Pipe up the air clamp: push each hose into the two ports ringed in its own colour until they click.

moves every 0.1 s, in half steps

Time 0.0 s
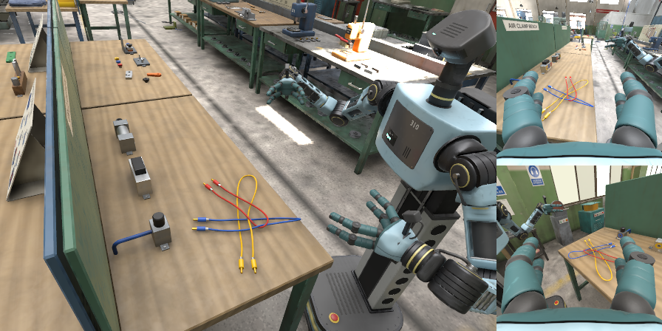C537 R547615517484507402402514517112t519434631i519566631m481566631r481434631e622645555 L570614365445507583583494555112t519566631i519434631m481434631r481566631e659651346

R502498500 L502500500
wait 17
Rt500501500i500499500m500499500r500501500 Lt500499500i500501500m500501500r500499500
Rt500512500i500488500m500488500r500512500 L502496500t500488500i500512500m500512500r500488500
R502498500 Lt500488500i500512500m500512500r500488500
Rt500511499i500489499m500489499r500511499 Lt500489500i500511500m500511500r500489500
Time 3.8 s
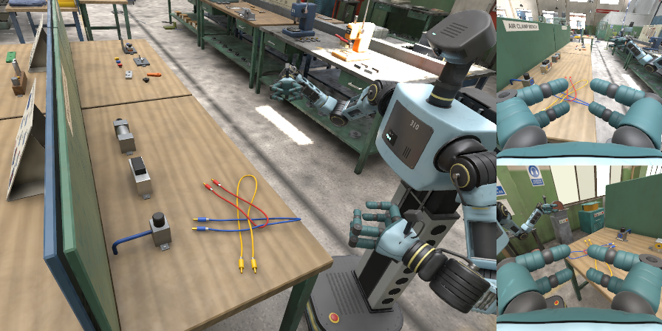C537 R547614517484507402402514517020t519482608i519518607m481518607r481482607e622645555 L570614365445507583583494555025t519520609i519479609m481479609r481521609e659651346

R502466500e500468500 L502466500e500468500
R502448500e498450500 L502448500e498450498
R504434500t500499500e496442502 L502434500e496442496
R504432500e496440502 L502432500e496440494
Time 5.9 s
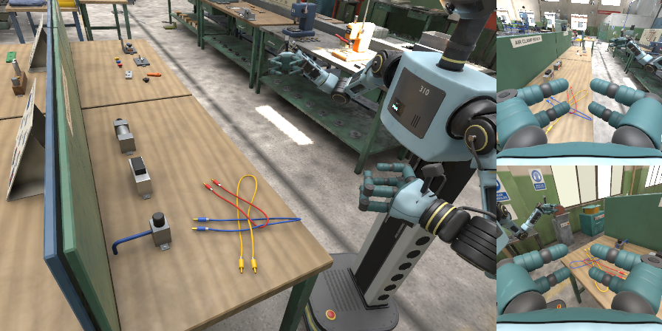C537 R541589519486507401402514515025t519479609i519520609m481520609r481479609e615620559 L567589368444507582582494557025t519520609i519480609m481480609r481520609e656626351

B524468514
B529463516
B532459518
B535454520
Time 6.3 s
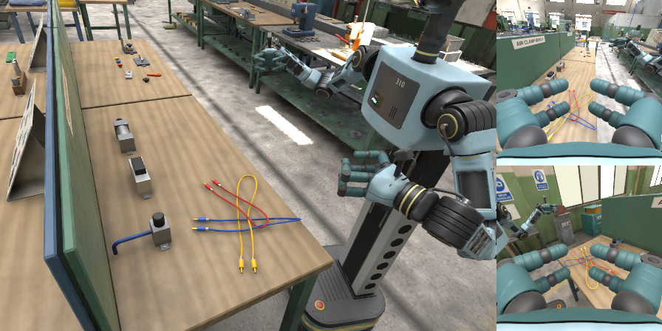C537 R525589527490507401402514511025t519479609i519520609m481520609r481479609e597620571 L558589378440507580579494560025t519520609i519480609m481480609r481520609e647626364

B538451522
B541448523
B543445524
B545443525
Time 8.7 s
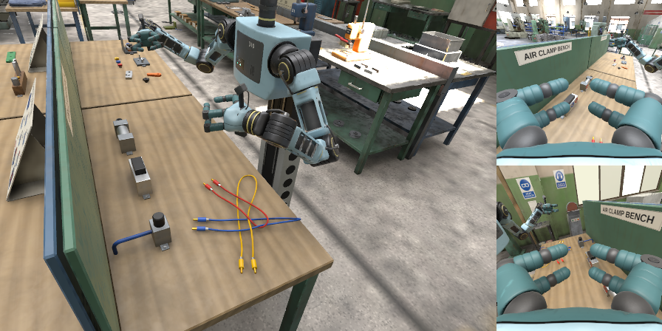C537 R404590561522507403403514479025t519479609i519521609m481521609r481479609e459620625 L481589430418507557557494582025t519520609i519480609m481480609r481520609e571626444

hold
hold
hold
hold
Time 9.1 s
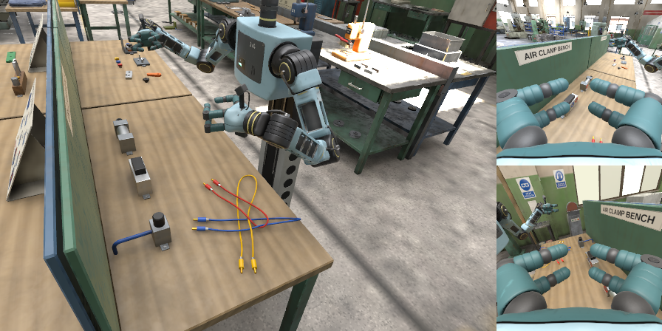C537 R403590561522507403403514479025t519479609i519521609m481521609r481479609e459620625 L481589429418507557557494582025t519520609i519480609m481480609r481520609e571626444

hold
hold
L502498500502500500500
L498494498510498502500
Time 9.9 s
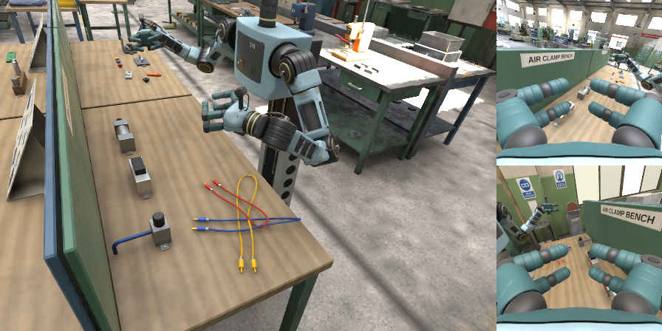C537 R404590561522507403403514479025t519479609i519521609m481521609r481479609e459620625 L479584427415494552552478582025t519520609i519480609m481480609r481520609e572627446

L491446428623474517500e510522546
L500456400649474518500e512524556
L515478367671476524500e514526565
L534516337693478531500e515524573
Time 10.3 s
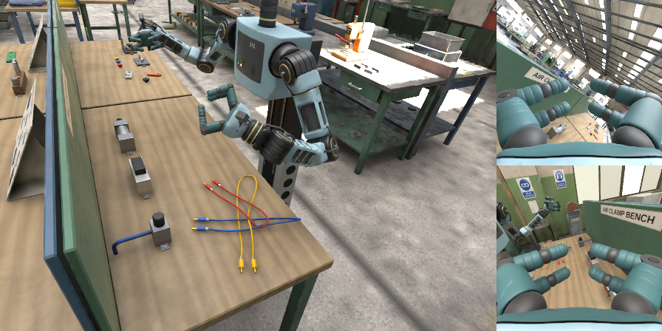C537 R404590561522507403403514479025t519479609i519521609m481521609r481479609e459620625 L478576413412457521547429552024t519520609i519480609m481480609r481520609e574631453

L553568316710478538500
L573632311722476548500
L590700328728472557500
L603764368731464565500
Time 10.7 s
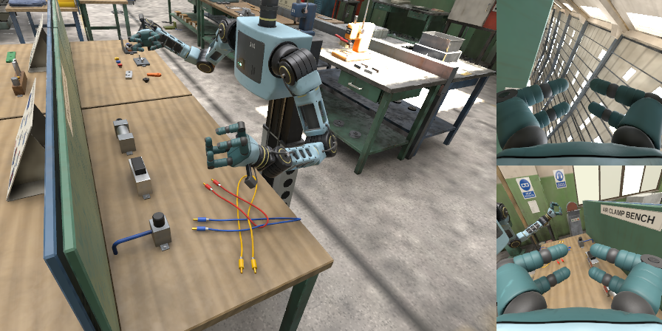C537 R404590561522507403403514479025t519479609i519521609m481521609r481479609e459620625 L488591382425455451564431466024t519520609i519480609m481480609r481520609e576634466

L609806420725454568500
L607812464704444554500e514500560
L598780490673440529500e513496514
L588732503642442505500e511492472
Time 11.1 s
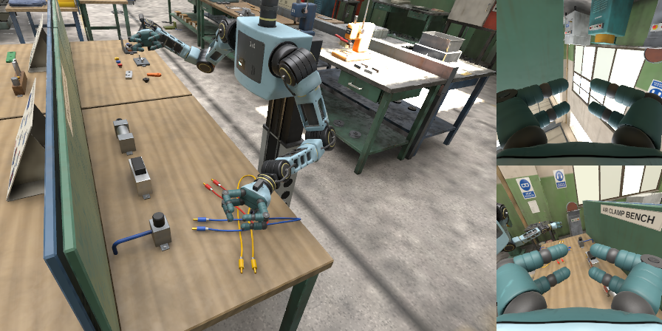C537 R404590561522507403403514479025t519479609i519521609m481521609r481479609e459620625 L505640370451519415587514453024t519520609i519480609m481480609r481520609e579634477

L583686513620448487500e506492450
L577648525603456480500e502490442
L571618537589462479500e500490446
L564588544575468479500e500490450
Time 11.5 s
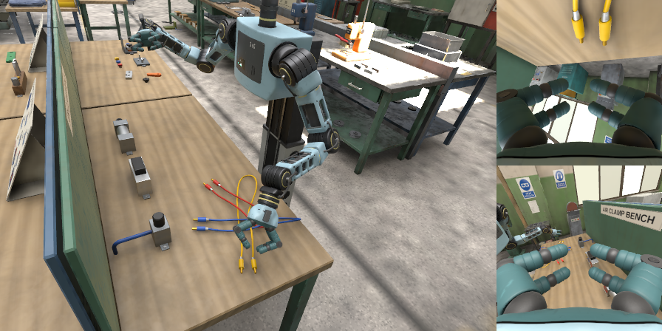C537 R404590561522507403403514479025t519479609i519521609m481521609r481479609e459620625 L518669373475570433596525490024t519520609i519480609m481480609r481520609e580633470

L554562544561474482500e498490458
L541540538547480484500e499492466
L529524527534486489500
L517512515
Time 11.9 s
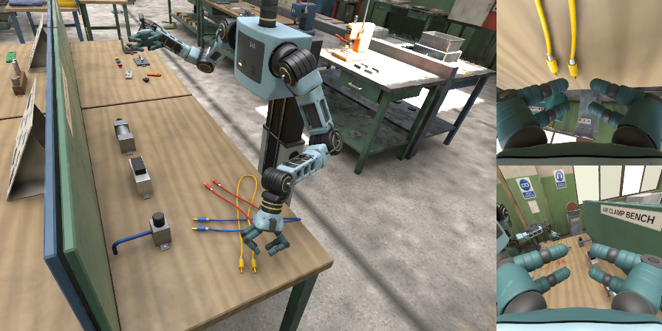C537 R404590561522507403403514479025t519479609i519521609m481521609r481479609e459620625 L525678380489588454598517509024t519520609i519480609m481480609r481520609e580632465

L508504508510498496500
hold
hold
hold
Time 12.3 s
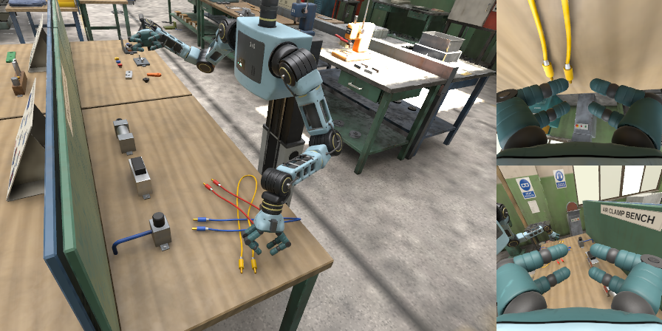C537 R404590561522507403403514479025t519479609i519521609m481521609r481479609e459620625 L526678381491590458598514511024t519520609i519480609m481480609r481520609e580632463

L492504502510500498500
L484508505520500495500
L476514507532502493500
L476516507538502493500
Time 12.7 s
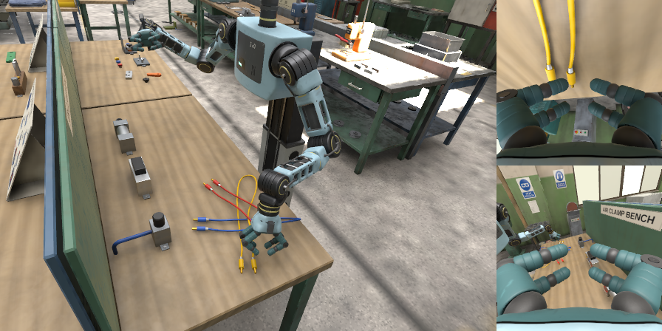C537 R404590561522507403403514479025t519479609i519521609m481521609r481479609e459620625 L524680382494594465599511512024t519520609i519480609m481480609r481520609e577632459

L478520507540502492500
L484520505542502492500
L488524502542502492500
L492526500540502492500
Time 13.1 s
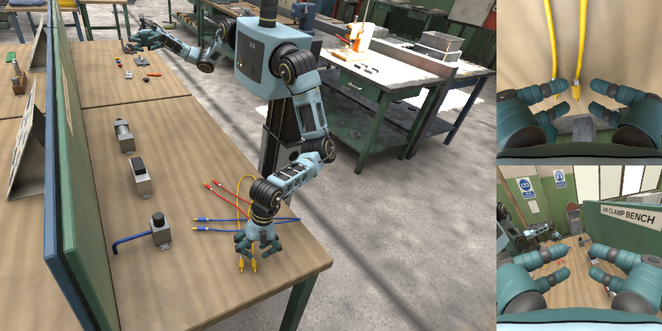C537 R404590561522507403403514479025t519479609i519521609m481521609r481479609e459620625 L521683383498599487599504513024t519520609i519480609m481480609r481520609e570631450

L496532500528502495500
L500534500
L512534504
L522528505t500495500i500505500m500505500r500495500
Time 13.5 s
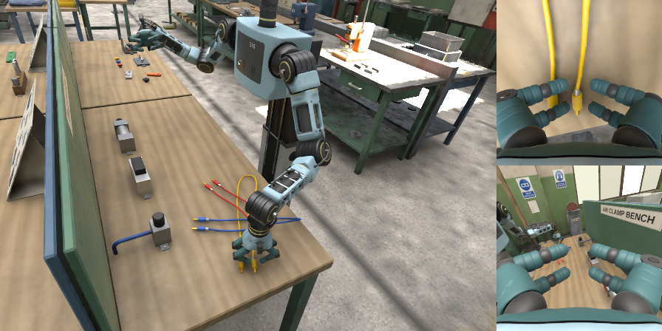C537 R404590561522507403403514479025t519479609i519521609m481521609r481479609e459620625 L520689383500600500599500512024t519520609i519480609m481480609r481520609e565630446

L522520505
L516514503500500500500t500495500i500505500r500495500
Lt500495500i500505500m500505500r500495500
L504504500t500495500i500505500m500505500r500495500
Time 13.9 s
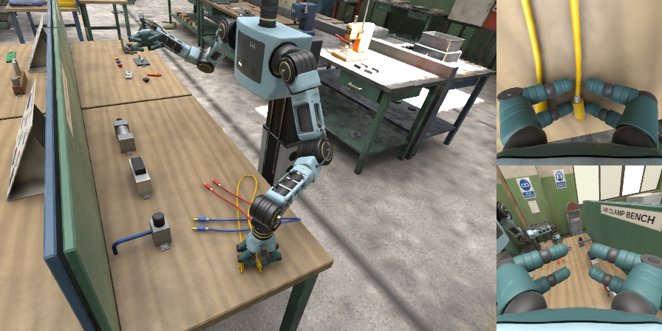C537 R404590561522507403403514479025t519479609i519521609m481521609r481479609e459620625 L523692384500600500599500512012t519514609i519485609m481485609r481515609e566630447

Lt500495500i500505500m500502500r500495500
Lt500495500i500505500m500499500r500501500
Lt500495500i500505500
Lt500495500i500505500
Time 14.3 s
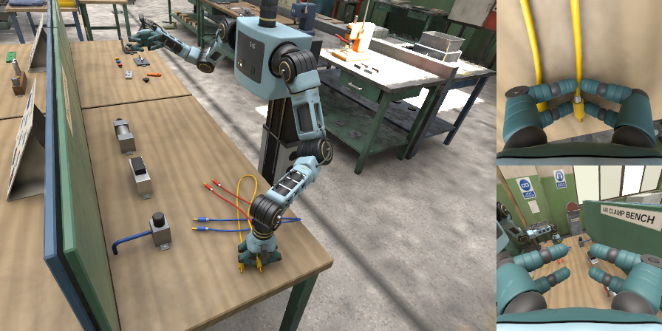C537 R404590561522507403403514479025t519479609i519521609m481521609r481479609e459620625 L523692384500600500599500512002t519508609i519490609m481485609r481514609e566630447

Lt500495500i500503500
Lt500497497i500505496m500505497r500494497
L500496500498500500500t500494494i500511492m500511493r500488493
L500484500494500500500t500491492i500515488m500515490r500485490
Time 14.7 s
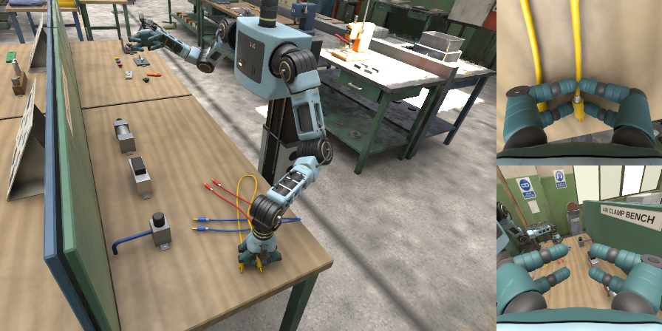C537 R404590561522507403403514479025t519479609i519521609m481521609r481479609e459620625 L523692384500600500599500512000t519507609i519491609m481486608r481513608e566630447

L502458502484500505500
L502434504474500507500
L504424506466500509500
L502428506464500509500
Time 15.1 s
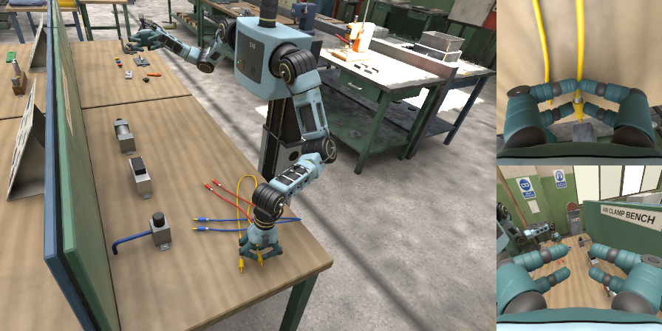C537 R404589561522507403403514479025t519479609i519521609m481521609r481479609e459620625 L523683384497599488599504512000t519507609i519491609m481487608r481512608e572630451

L502450504474500505500
L502472502486500503500
hold
hold
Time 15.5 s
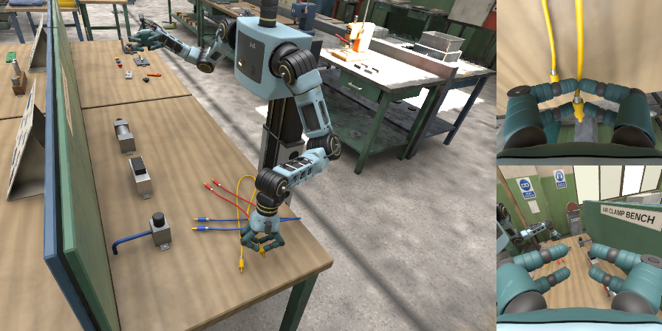C537 R404590561522507403403514479025t519479609i519521609m481521609r481479609e459620625 L523677384495597477599508511000t519507609i519491609m481487608r481512608e576630454

hold
hold
hold
L478492505498500502500
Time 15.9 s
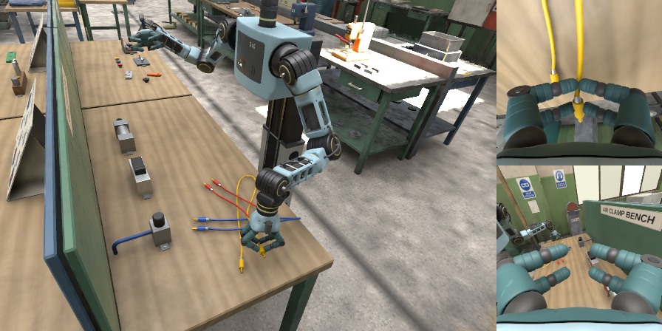C537 R404590561522507403403514479025t519479609i519521609m481521609r481479609e459620625 L523677384495597477599508511000t519507609i519491609m481487608r481512608e576630454

L452486512496504502500
L423480527492516500500
L408476544486530501500
L402476562482540503500
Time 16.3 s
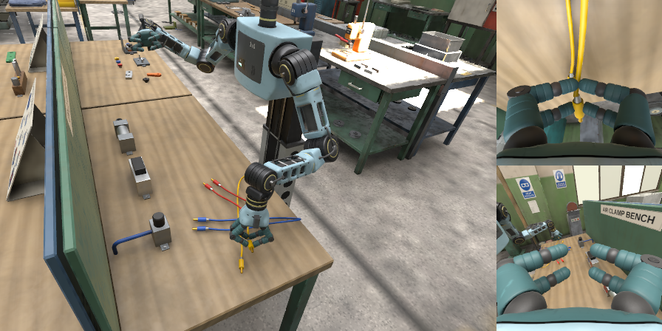C537 R404590561522507403403514479025t519479609i519521609m481521609r481479609e459620625 L513675387493596474600508504000t519506609i519491609m481487608r481512608e573631453

L403476576482546507500
L405480590484548509500e499510520
L408482600486548511500
L408488608490548510500
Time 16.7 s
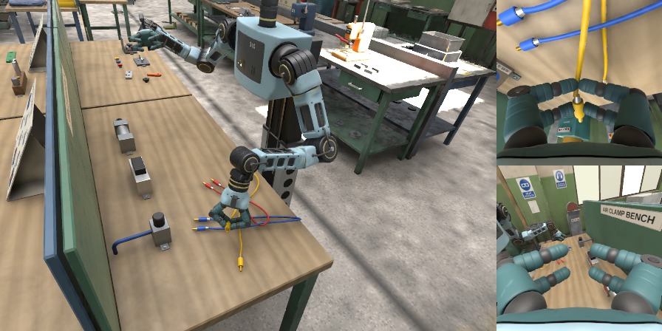C537 R404590561522507403403514479025t519479609i519521609m481521609r481479609e459620625 L497671400483593468597510478000t519506608i519491609m481487608r481512608e572632455

L412490613494546508500
L414494617498546506500
L416494617502546504500
L418498619504546502500
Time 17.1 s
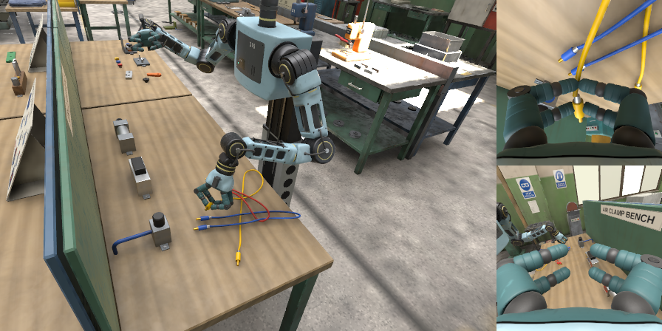C537 R404590561522507403403514479025t519479609i519521609m481521609r481479609e459620625 L482670418472591471588513454000t519506608i519491609m481487608r481512608e570634457

L420502619504544500500e454516502
L422506619506546496500e438518502
L422508615510544490500e422520501
L424512609511544482500e406516498
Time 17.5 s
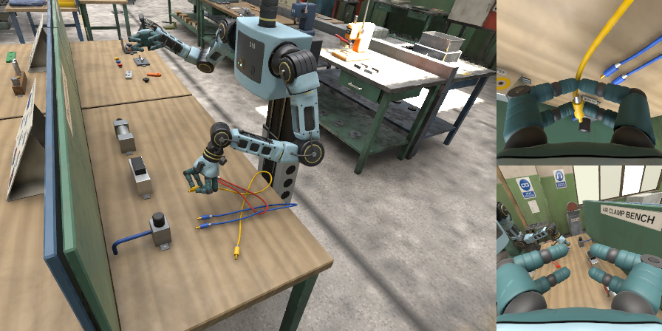C537 R404590561522507403403514479025t519479609i519521609m481521609r481479609e459620625 L469671438468593481574512434000t519506608i519492609m481487608r481512608e561636457

L428514599513542475500e394512498
L433516589511542472500e388506500
L435518579509540470500
L437522570507540470500
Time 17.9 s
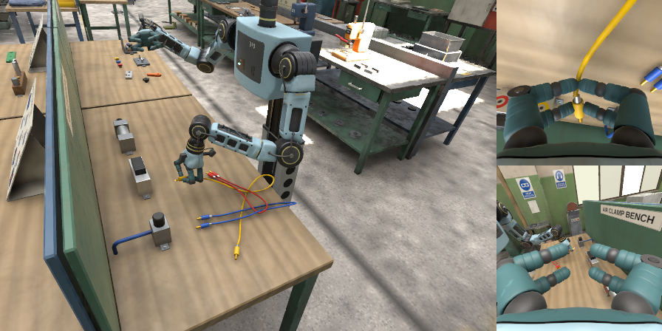C537 R403590561522507403403514479025t519479609i519521609m481521609r481479609e459620625 L458674453479597492558506419000t519506608i519492609m481487608r481512608e544638457

L438526562505538470500
L442528552503536474500
L445530540503532480500
L453528528
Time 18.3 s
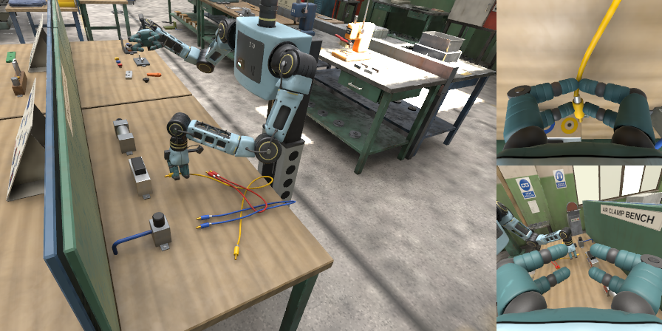C537 R403590561522507403403514479025t519479609i519521609m481521609r481479609e459620625 L448678462494600497541500409000t519506608i519491609m481487608r481512608e527636458

L463526517502512496500
L476516509
L490508502
L498502500
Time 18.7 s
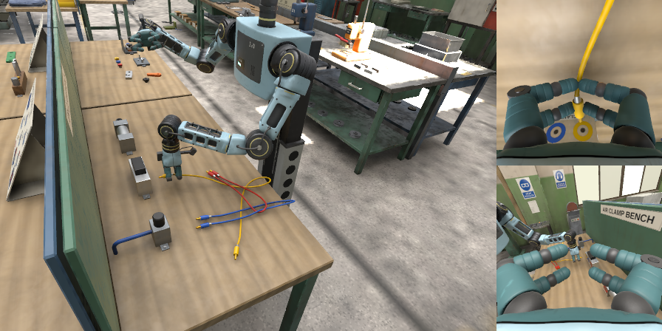C537 R403590561522507403403514479025t519479609i519521609m481521609r481479609e460620625 L443682465496600498536500407000t519506608i519491609m481487608r481512608e521634460

hold
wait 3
L502498498
hold
hold
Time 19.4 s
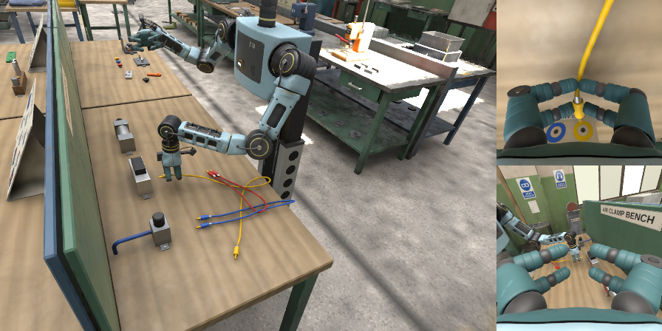C537 R403590561522507403403514479025t519479609i519521609m481521609r481479609e459620625 L443682464496600498536500407000t519506608i519491609m481487608r481512608e521634460

L492498490500498498500t500489490i500519482m500518485r500483485
L479498483t500487489i500520480m500519483r500481483
L471498479t500487488i500520479r500481482
L471498481500498498500m500520482
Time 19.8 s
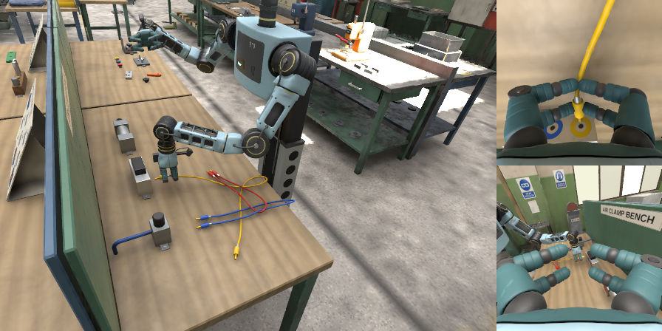C537 R403590561522507403403514479025t519479609i519521609m481521609r481479609e459620625 L439682462497600498537499407000t519506608i519492609m481487608r481511608e518633459

L477498487
L484498491
L488500492
L490502492
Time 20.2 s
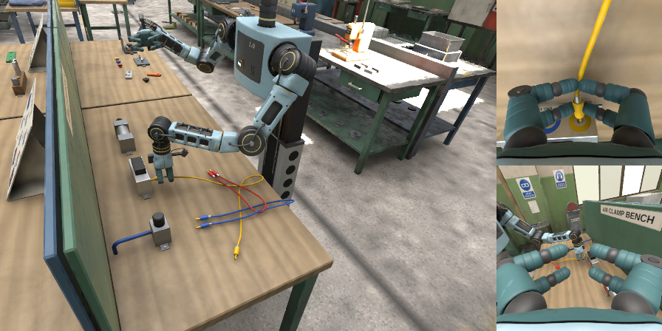C537 R403590561522507403403514479025t519479609i519521609m481521609r481479609e460620625 L436682460497600498537499407000t519506608i519492609m481487608r481511608e515631459

L490502492
L488500490
L481498487
L473498483
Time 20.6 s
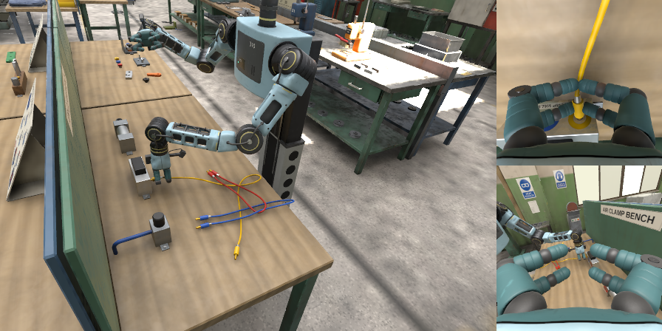C537 R404590562522507403403514479025t519479609i519521609m481521609r481479609e460620625 L434682459497600498537499407000t519506608i519492609m481487608r481511608e513629459

L467498479
L465498477
L469500479
hold
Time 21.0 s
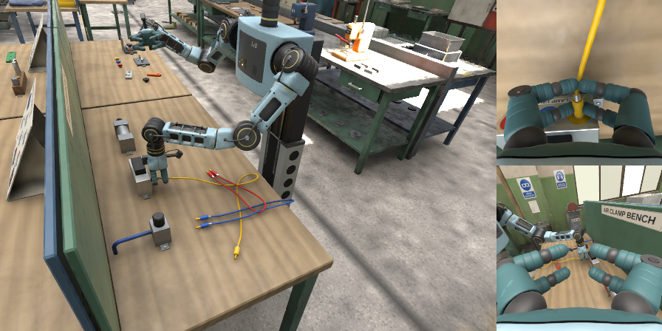C537 R405589562522507403403513479025t519479609i519521609m481521609r481479609e459620625 L432682458497600498537499407000t519506608i519492609m481487608r481511607e509627460

Lr500482483
L479498483
L488498488
L494506494
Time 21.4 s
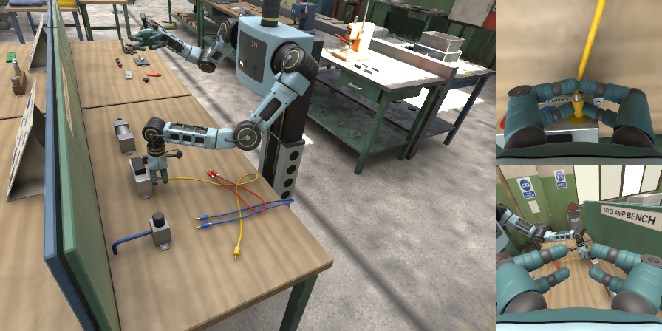C537 R405589562522507403403514479025t519479609i519521609m481521609r481479609e459620625 L432682458496600497537499407000t519506608i519492609m481487608r481511607e509627460

hold
L492506494502500498500
hold
hold
L492504492
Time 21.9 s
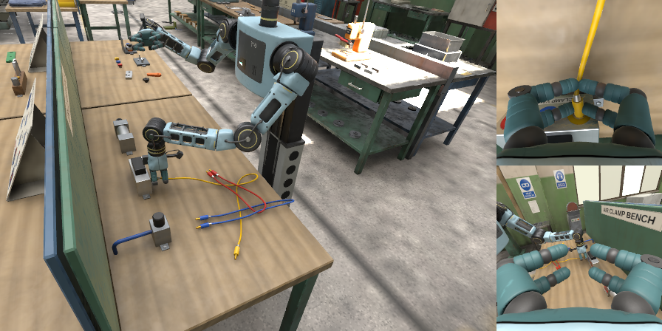C537 R404589562522507403403514479025t519479609i519521609m481521609r481479609e459620624 L432682458496600498537499407000t519506608i519492609m481487608r481511607e510628459

L494504494
L496502494
hold
L498502496
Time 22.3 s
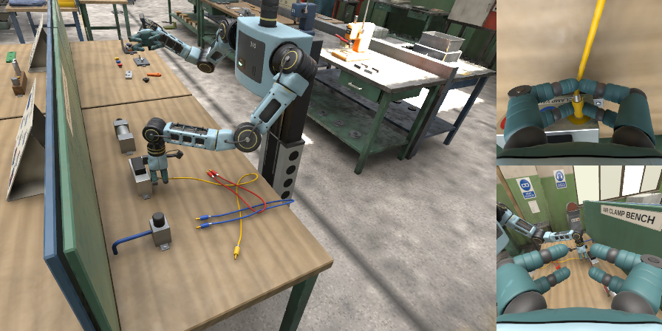C537 R404589562522507403403514479025t519479609i519521609m481521609r481479609e459620625 L432682458496600498537499407000t519506608i519492609m481487608r481511607e510628459

L500502496
L502500498
L504500498
L506500500
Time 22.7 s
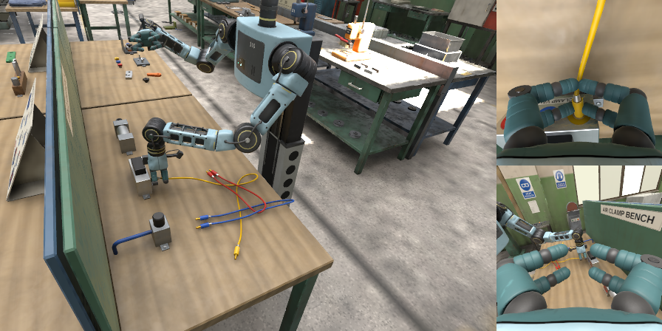C537 R403590561522507403403514479025t519479609i519521609m481521609r481479609e459620625 L432682458497600498537499407000t519506608i519492609m481487608r481511607e510628459

Lm500520483r500482484
Lt500492492i500515485m500515487r500487488
Lt500504498i500501495m500504496r500498497
Lt500513501i500489500m500494501r500508502
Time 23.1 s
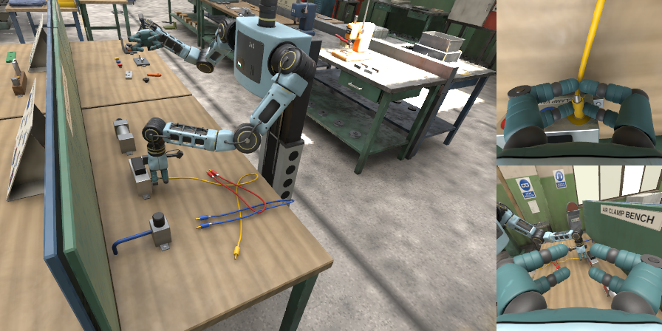C537 R403590561522507403403514479025t519479609i519521609m481521609r481479609e459620625 L432682459497600498537499407001t519509607i519492608m481487608r481512607e511628459

Lt500514502i500487500m500492501r500510502
Lt500511502i500487501m500492501r500510502
Lt500504501i500494501m500495501r500505501
Lm500499500
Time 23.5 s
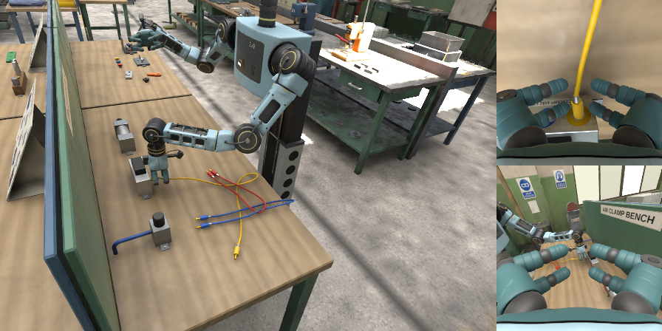C537 R403590561522507403403514479025t519479609i519521609m481521609r481479609e460620625 L432682459497600498537499407026t519521609i519479609m481479609r481521609e511628459

hold
Lm500501500r500499500
Li500501500
hold
L504496498
L504486500
L508472500
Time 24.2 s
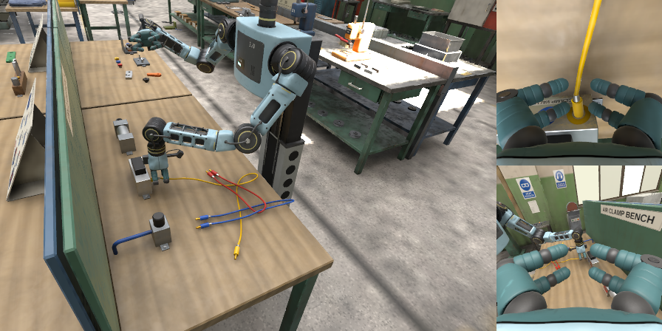C537 R403590561522507403403514479025t519479609i519521609m481521609r481479609e460620625 L433681459497600498537499407025t519521609i519480609m481480609r481520609e511628459

L518460501498500508500
L534452501497502518500
L548454494493502532500
L560458486492502540500
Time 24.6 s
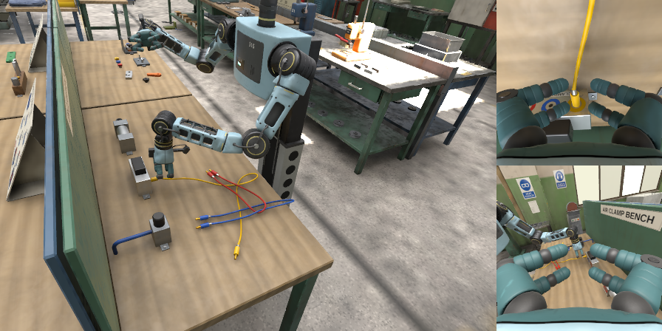C537 R403590561522507403403514479025t519479609i519521609m481521609r481479609e460620625 L437674458486599496536501407025t519521609i519480609m481480609r481520609e518631457

L569464473488502546500
L579468463486502547500
L594472446483502535500
L605476432485502519500
